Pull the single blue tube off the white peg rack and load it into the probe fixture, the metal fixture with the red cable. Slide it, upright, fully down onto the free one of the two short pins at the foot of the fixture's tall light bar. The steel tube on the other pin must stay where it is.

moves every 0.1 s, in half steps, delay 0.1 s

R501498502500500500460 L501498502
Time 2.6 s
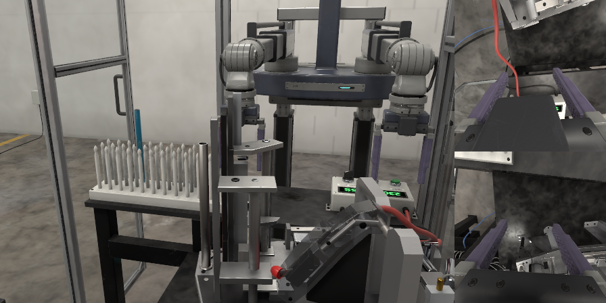C518 R507580468500600500597500475080e513517492 L589580447500600500403500525080e595517471

R485496513501492506500 L498498508496500500500
R459496533505480518500 L493496520490502503500
R426492560511466528500 L487494537481504506500
R403484580519456538500 L482492549474506508500
R389476593526450542500 L480488558470506508500
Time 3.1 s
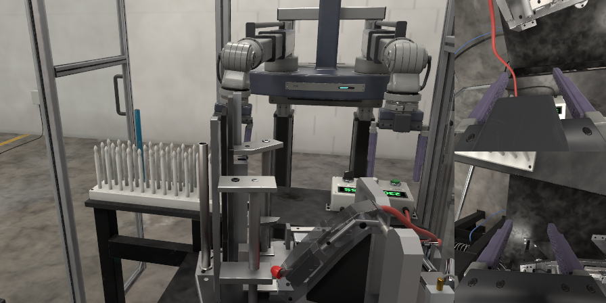C518 R495579477484599505599516494053e512517498 L587580452497599490404500527080e596517482

R385466597532448544500 L480484558470506508500
R389458600538448543500 L481482559469504511500
R393448600542450541500 L483478560469504511500
R401440600548452540500 L486476561469506511500
R403430601553454537500 L487470562469506511500
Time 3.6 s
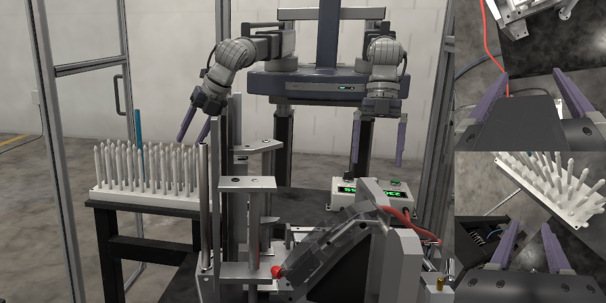C518 R469570500449584519581541541040e509517512 L582576466489593466405500531080e598517511

R412422601556458535500 L487468562469506511500
R418412602561460534500 L488464564469506511500
R428406601564466532500 L489462566469506511500
R435398599568470530500 L493458568470506512500
R447400590567476529500 L495460565472504511500
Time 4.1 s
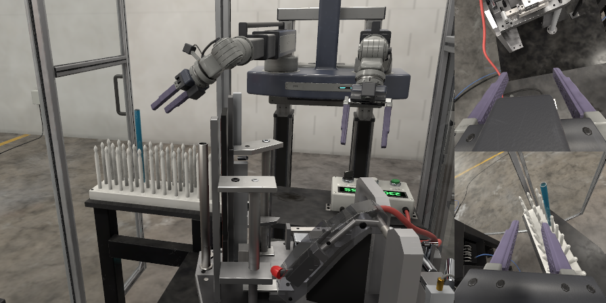C518 R451551523422553533553527581040e508517526 L580568481479581445407500536080e602517538

R461408577559482524500 L498462557477504508500
R474426559549488518500 L497470543482504508500
R483444542537492513500 L500476532487504505500
R491464524523496508500 L501486518493502504500
R497480511 L500492509497500502500
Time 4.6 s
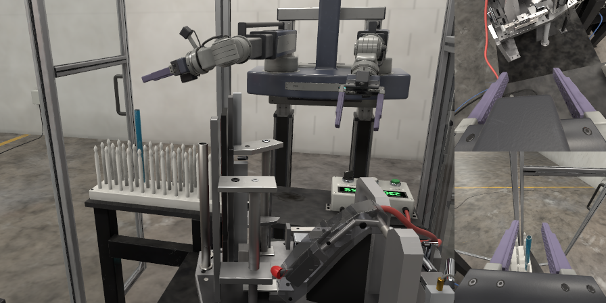C518 R444536536413529540542501591040e508517535 L579562491473571435408500539080e606517554

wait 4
R502498499500500500500
hold
hold
R501498502
R501502502 L500502500
R501512502e500516500 L500514500e500516500
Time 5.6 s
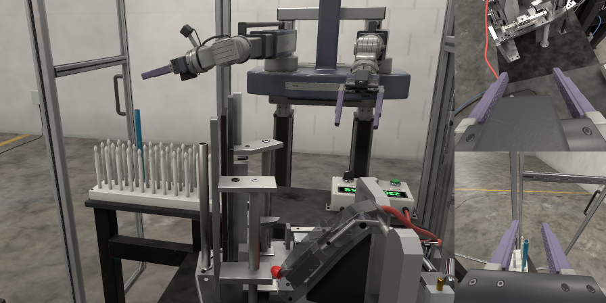C518 R444535537413528540542500591040e508517535 L579562491473571435408500538080e606517555

R500528500e500532500 L500530500e500532500
R500546500e500544500 L500546500e501544497
R500558500e498550501 L500560500e499550494
R501562502e498552501 L501562502e499552494
R501558502e498552501 L501560502e500552496
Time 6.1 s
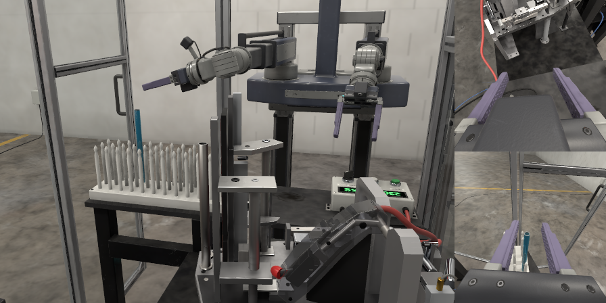C518 R444545537413529540542500591040e508527535 L579572491473572436408500538080e606527554

R500556500e500552500 L501558502e501552497
R500556500e500552500 L502558499e500552496
R502556499e500550500 L502558499e501550497
R503554501e500550500 L500556500e499550498
R500548500e502550499 L501552502e501550502
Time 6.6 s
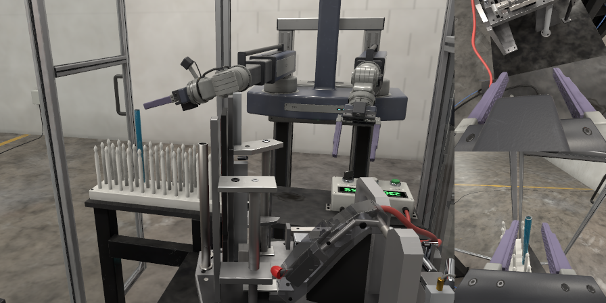C518 R444558537413529540542500591040e508540535 L579585491473572436408500538080e606540554

R500538500e502550499 L501542502e504550507
R500524500e502534499 L501526502e503534505
hold
L500498500
hold
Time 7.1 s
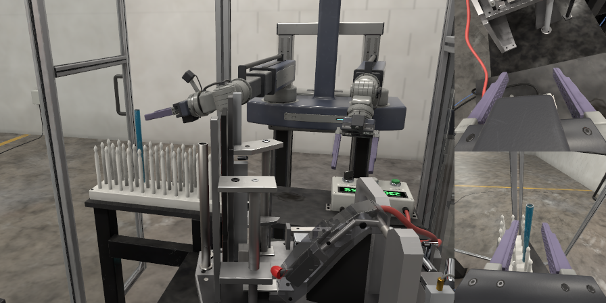C518 R444564537413527540542500591040e508546535 L579591491473571435408500538080e606546555

hold
R497498502
R475500509
R453504518499500498500
R441506522498500497500
R444506523498500497500
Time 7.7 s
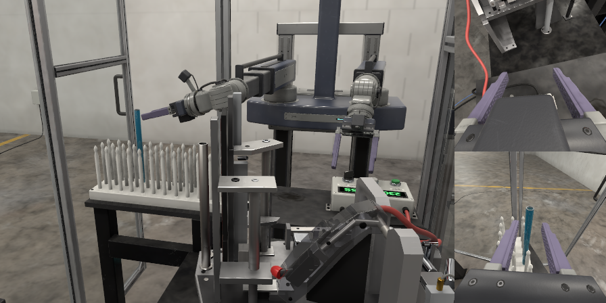C518 R439564539413528540542500591040e502546537 L579591491473571435408500538080e606546555

R457504518
R471502514499500498500
R484500509
hold
hold
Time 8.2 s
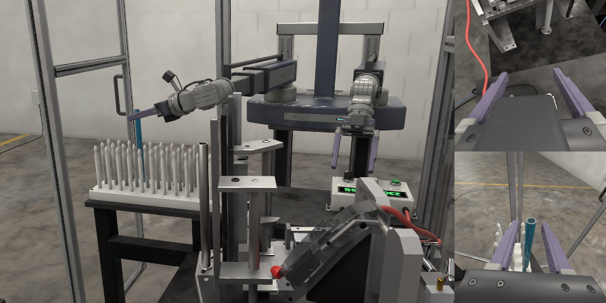C518 R431565542413530540542500591040e496546539 L579591491473571435408500538080e606546555

hold
R505498497500500500494
R509498495
R509498495
hold
R503498501500500500494
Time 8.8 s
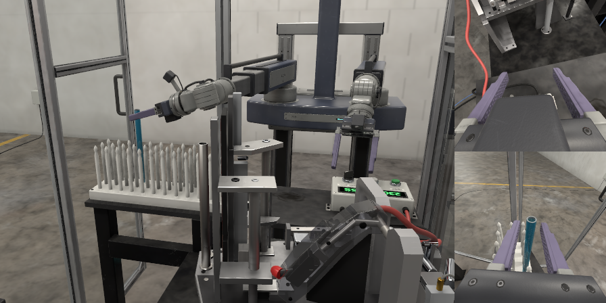C518 R432565541413530540542500591034e497546539 L579591491473571435408500538080e606546555

hold
R501498502500500500494
hold
R500498500500500500494
hold
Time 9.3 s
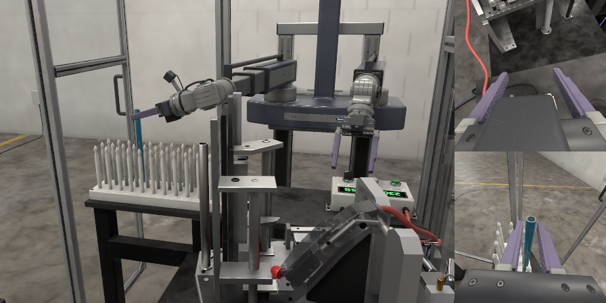C518 R432565541413530540542500591018e497546539 L579591491473571435408500538080e606546555

R500498500500500500494
hold
R500496500
R500490500500500500494e500492500 L500492500e500492500
R501478502e500482500 L500480500e500482500
R503464501e501466502 L500464500e500466500
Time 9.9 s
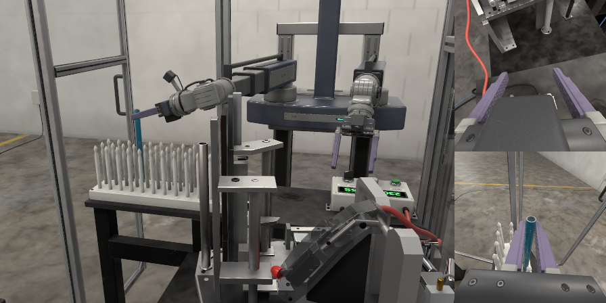C518 R432565541413530540542500591015e497545539 L579590491473571435408500538080e606545555

R503450501e501456502 L501450502e501456502
R500438500e502450499 L501438502e503450505
R500432500e502448499 L500434500e504448507
R500434500e502448499 L502434499e503448505
R501436502e502448499 L502440499e501448502
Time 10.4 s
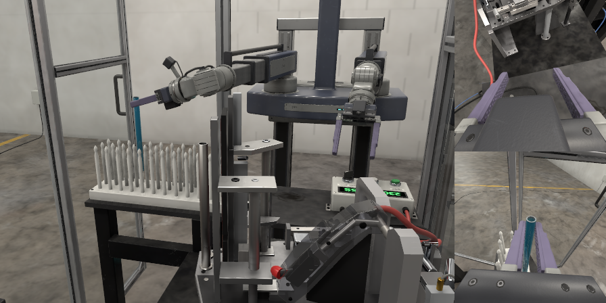C518 R432553541413529540542500591015e498534538 L579578491472569433408500538080e606534555

R501438502499500498500e501448502 L501440502e501448502
R501440502e500448500 L500442500e500448500
R500440500e500450500 L500440500e501450502
R500440500e500448500 L500442500e500448500
R500438500e500448500 L501440502e501448502
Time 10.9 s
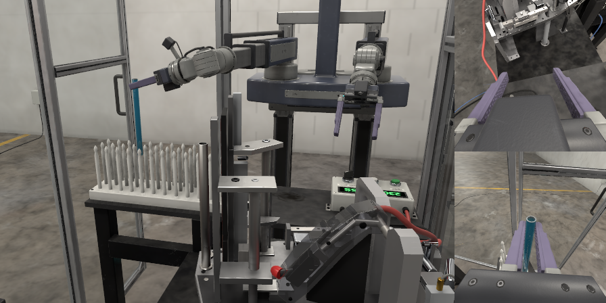C518 R432541541413529540542500591015e498521539 L579566491472569433408500538080e606521555

R501440502e500450500 L501442502e501450502
R501440502e500448500 L500442500e500448500
R500446500e498448501 L500448500e500448496
R500458500e498454501 L500458500e499454494
R500474500e498470501 L503474501e500470496
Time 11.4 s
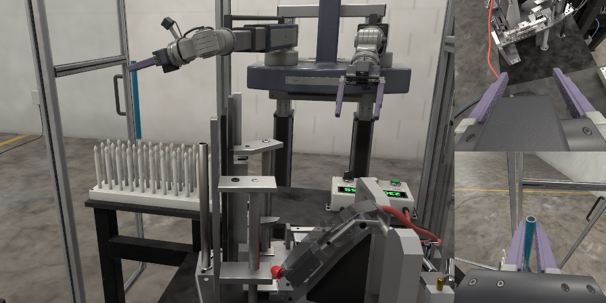C518 R432528541413529540542500591015e498509539 L579554491473570434408500538080e606509555

hold
hold
L500500500
hold
hold
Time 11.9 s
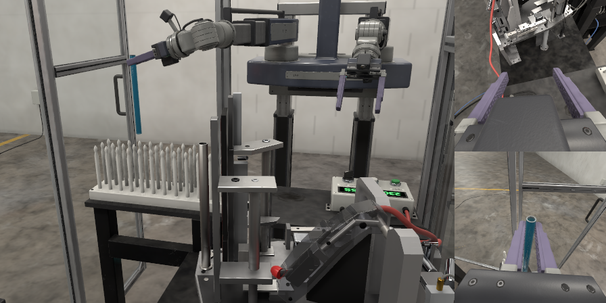C518 R432526541413530540542500591015e498507539 L579552491473571435408500538080e606507555

R499498470500486500500
R497498435500472500500
R501498396500456500500
R508498376500446500500
R519498363500440500500
R529498361500440500500
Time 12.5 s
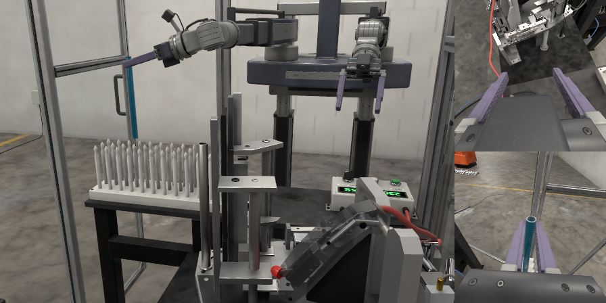C518 R432526522406530514515500599015e503507536 L579552491473571435408500538080e606507555

R538498364500442500500
R547498368500444500500
R556498372500444500500
R565498376499446498500
R574498380499446498500
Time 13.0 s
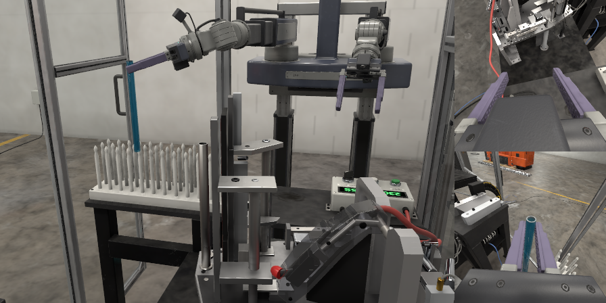C518 R442526491409530472470499595015e509507531 L579552491473571435408500538080e606507555

R579498384500448500500
R586498389500448500500
R591498393500448500500
R595498400499450498500
R599498402500450500500
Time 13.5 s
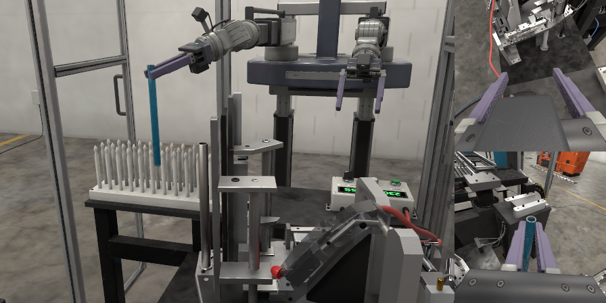C518 R461526464428530437434499575015e515507527 L579552491473571435408500538080e606507555

R602498405500452500500
R603498409500454500500
R602498412499456498500
R591498418500460500500
R574498424500466500500
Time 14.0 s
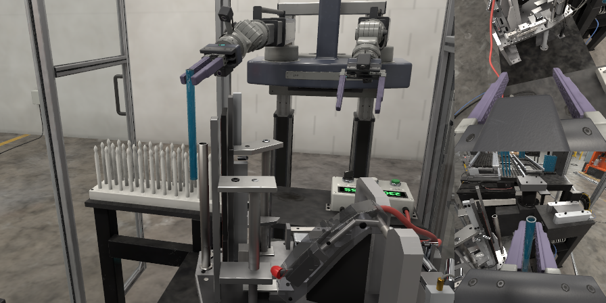C518 R485526443456530416412500547015e519507518 L579552491473571435408500538080e606507555

R557498431500474500500
R535498444500484500500
R517498458500492500500
R507498475
hold
